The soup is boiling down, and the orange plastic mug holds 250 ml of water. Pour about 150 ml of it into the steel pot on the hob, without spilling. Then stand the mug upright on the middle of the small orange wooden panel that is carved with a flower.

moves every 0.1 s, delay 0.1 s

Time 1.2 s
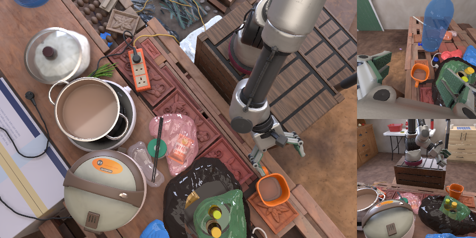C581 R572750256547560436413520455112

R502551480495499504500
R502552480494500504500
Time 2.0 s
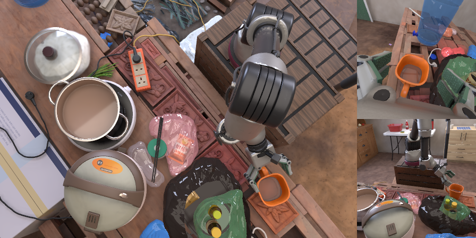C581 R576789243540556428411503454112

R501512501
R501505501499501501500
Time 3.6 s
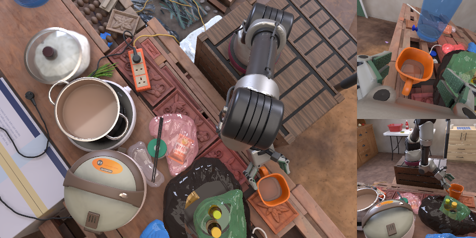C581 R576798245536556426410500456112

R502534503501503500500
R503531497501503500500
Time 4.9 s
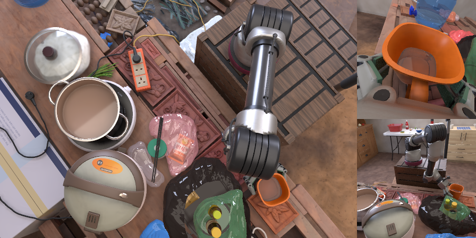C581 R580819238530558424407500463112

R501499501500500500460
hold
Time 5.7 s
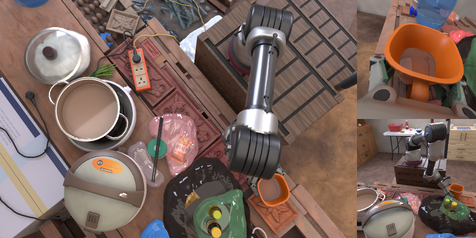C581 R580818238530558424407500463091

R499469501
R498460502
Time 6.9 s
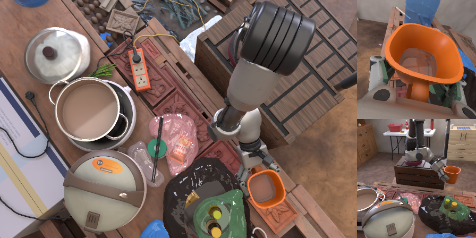C581 R559769241529558424406500465091

R445490520500506501500
R445495521500506501500
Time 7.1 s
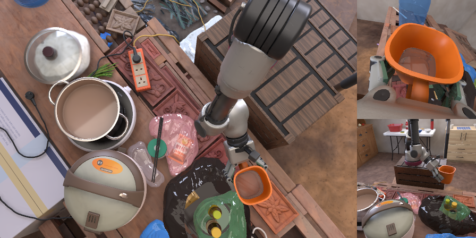C581 R548766244527558423405500468091

R445497522500507501500
R445499524500508500500
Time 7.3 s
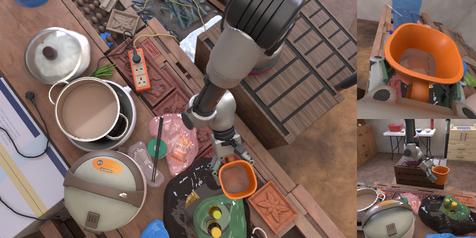C581 R537765248523558422404500471091

R446499525500508500500
R447499526501509499500
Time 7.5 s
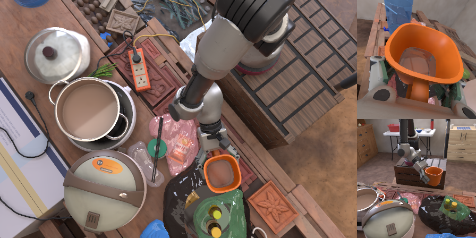C581 R526765253519558421403500476091

R447498528501511499500
R448498531502513499500
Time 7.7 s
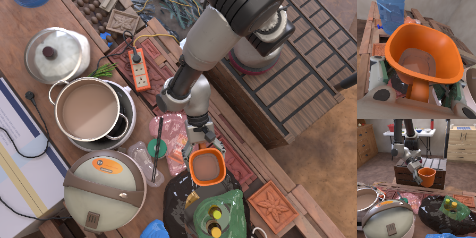C581 R515765258515558420402501482091

R449498533502514499500
R451497535503516498500
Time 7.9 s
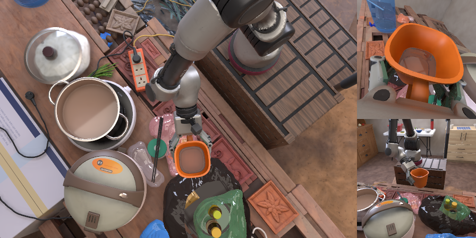C581 R504764264509559420401502490091

R452497536503518497500
R455496536503519496500
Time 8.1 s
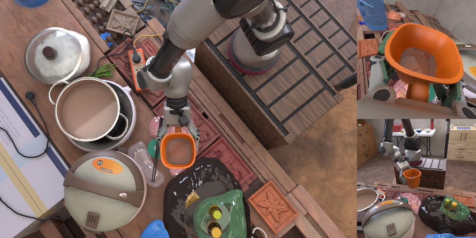C581 R494764271502561420400503500091

R457497535503519495500
R460497534504519494500
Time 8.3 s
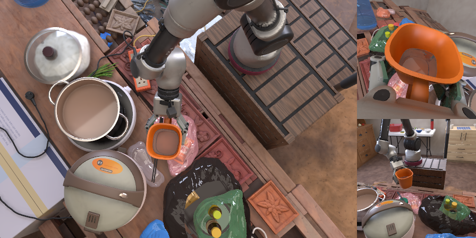C581 R485763278493562422401506514091

R461498533505518493500
R463498532505517491500
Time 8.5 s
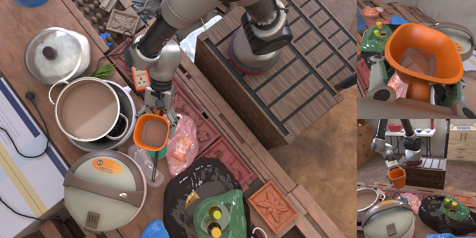C581 R477763285486565425404510526091

R464498530504517489500
R466499528504516488500
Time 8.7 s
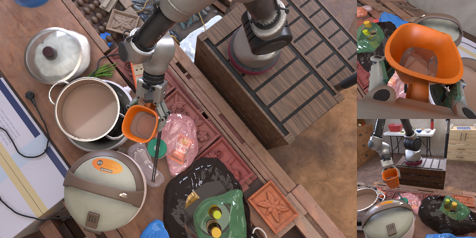C581 R469762291482568429409514538091

R468500526504515487500
R470500524504513487500
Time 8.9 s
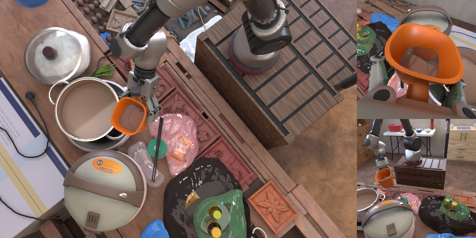C581 R463762297480572433415521548091

R473500521503512487500
R478500518502510489500
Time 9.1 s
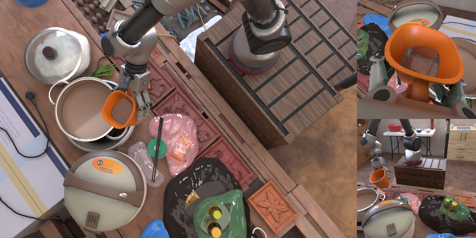C581 R456762301481575437422527556091

R482500514501508491500
R487500510501505493500
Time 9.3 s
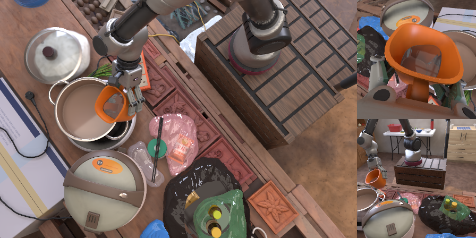C581 R452762305483578440429533562091

R491500507501504495500
R495500505500502497500
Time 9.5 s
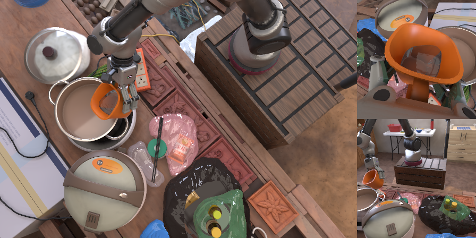C581 R449762307485579441433536565091

hold
hold
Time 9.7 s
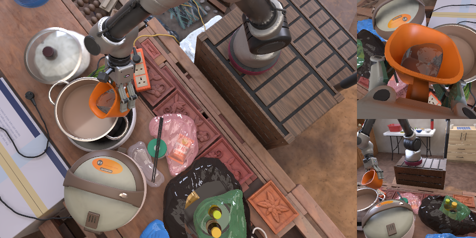C581 R448762308485580441435537567091

hold
hold
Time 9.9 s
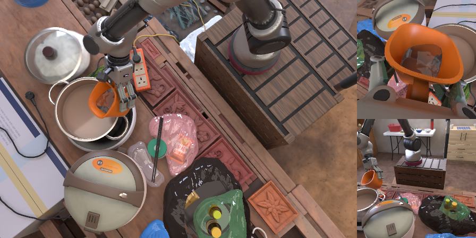C581 R447763308486580441435538567091

hold
hold
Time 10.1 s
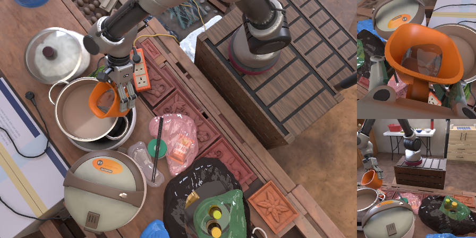C581 R447763308486580441435537567091

hold
hold
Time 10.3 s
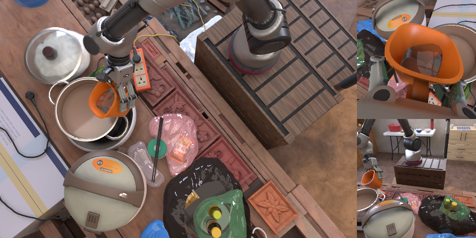C581 R447763308486580441435537567091

hold
R499498500499500498500
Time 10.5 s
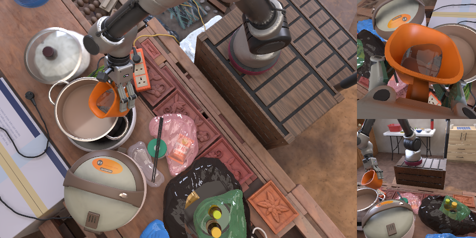C581 R447763308486580441435538567091

R498496499499500494500
R496496499500500490500
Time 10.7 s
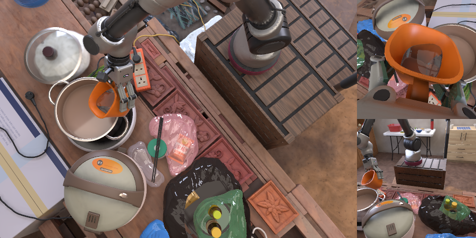C581 R447763307486580441436538567091

R495496501500500488500
R495497502500500487500
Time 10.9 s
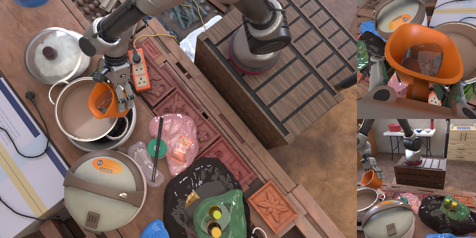C581 R447762307492580441439543566091

R497497502500500488500
R498498501501500491500
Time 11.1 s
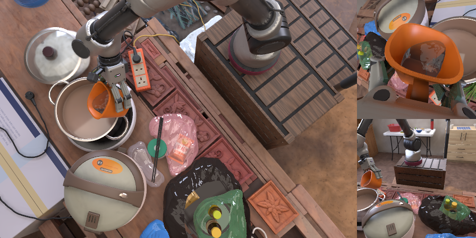C581 R446761307500581441443548567091

R499499501500500493500
R499498501500500495500
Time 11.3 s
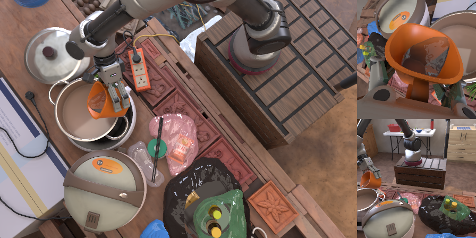C581 R445761307506581442447552567091

R499498501500500495500
R499498501500500495500
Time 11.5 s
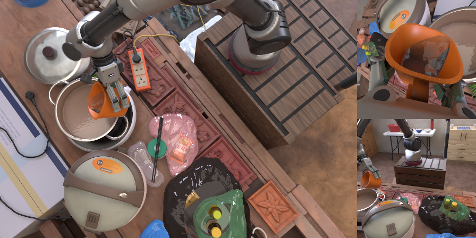C581 R445761307509581442449554567091

R499499502500500495500
R498499502500500495500
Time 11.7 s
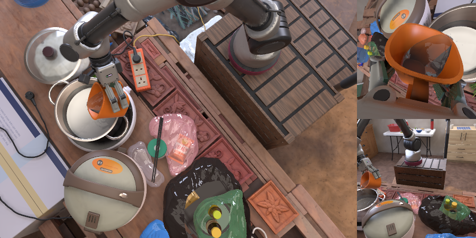C581 R445761307512581442451555567091

R498499501500500495500
R499499501500500495500
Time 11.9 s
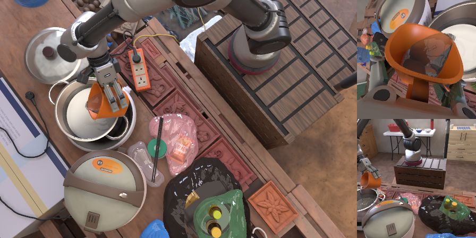C581 R444761307515581443453557568091

R499499501500500496500
R499499501500500496500
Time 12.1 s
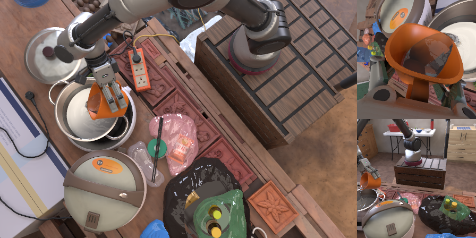C581 R444761307518580443455558568091

R498499502500500496500
R498499502499500496500
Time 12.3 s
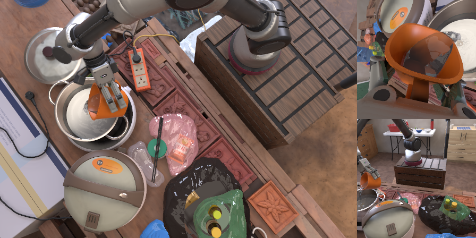C581 R444761307520580443457559568091

R499499502499500496500
R499499501500500496500
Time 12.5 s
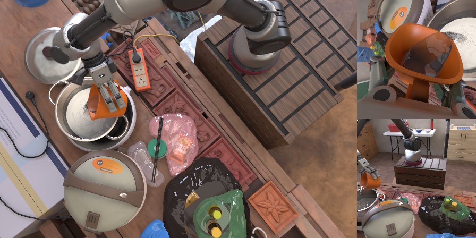C581 R443761307522579443459561568091

R498499501500500496500
R499500501500500496500
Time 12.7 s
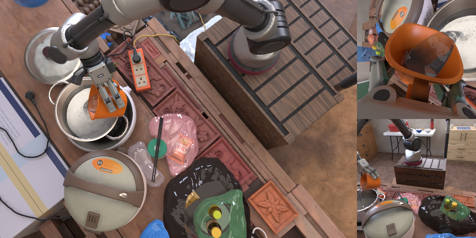C581 R443761307525578443460562568091

R499500502500501496500
R499499502500500497500
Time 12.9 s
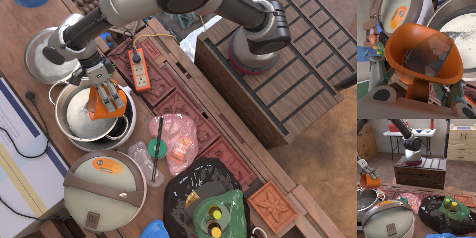C581 R443761307527578443462563568091

R499499502500500497500
R498499501500500497500
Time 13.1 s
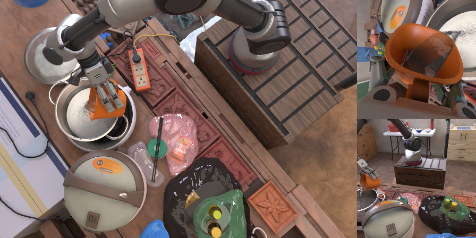C581 R443761307529577443464564568091

hold
R499500501499500498500
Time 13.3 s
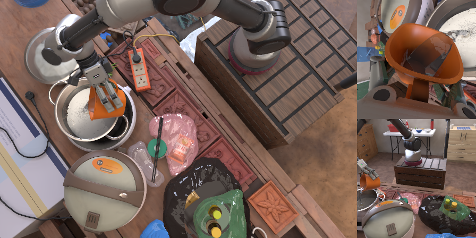C581 R442761307531577444466564569091

R500500501500500498500
R499500502500500498500
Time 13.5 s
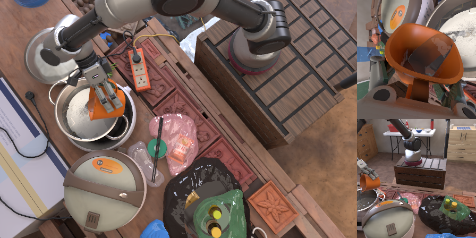C581 R442761307532576443466565568091

R500499502500500500500
R501499502499500502500
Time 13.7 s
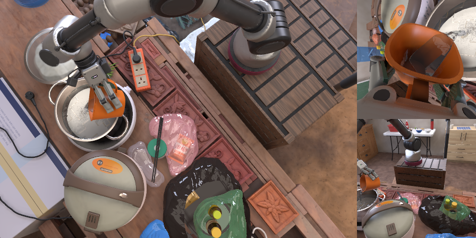C581 R442761307533576444467565569091

R503498501499500505500
R504498502499500510500
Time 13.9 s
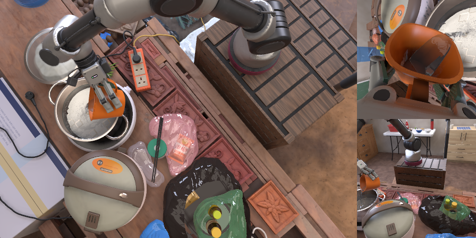C581 R442761307532576443467565568091

R505498502499500514500
R506498502499500516500
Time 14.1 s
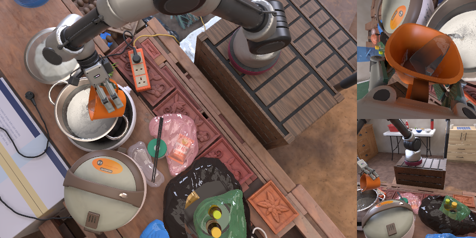C581 R443761307527577443463563568091

R506499501499500518500
R505500501499500519500
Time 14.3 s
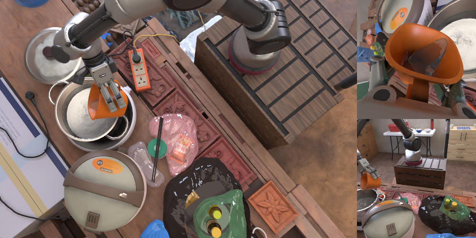C581 R444761307519579442456559567091

R504501501499500520500
R505501502499500519500
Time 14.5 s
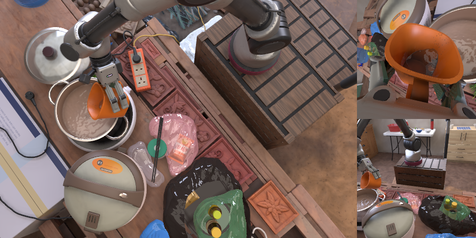C581 R445761307508581442448553567091

R507501502499501517500
R506501502499501514500
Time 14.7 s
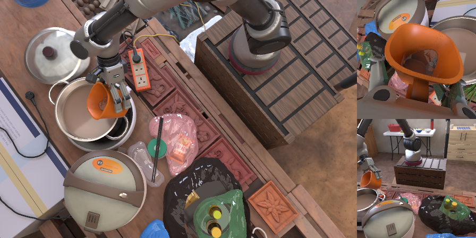C581 R446762307496581441441546566091

R505501502499500511500
hold
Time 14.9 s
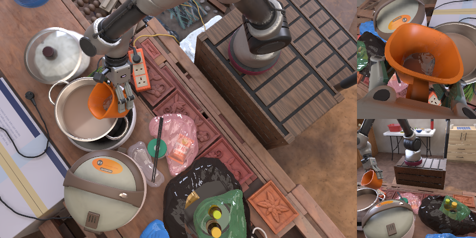C581 R447762307487580441437540567091

R501500502500500502500
hold
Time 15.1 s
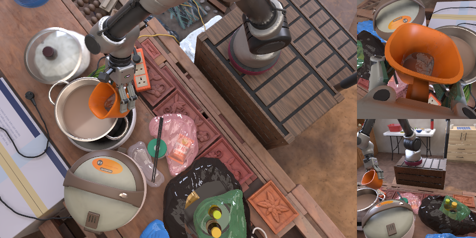C581 R448762307484579440435537566091

hold
hold
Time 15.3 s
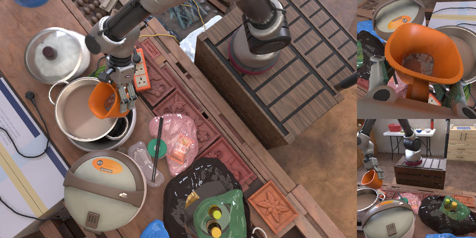C581 R448763307483579441435536567091

hold
hold
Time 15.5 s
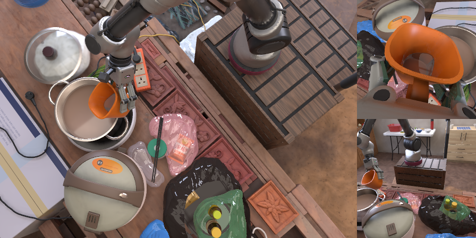C581 R448763307483579441435536567091

hold
R504499498499498502500
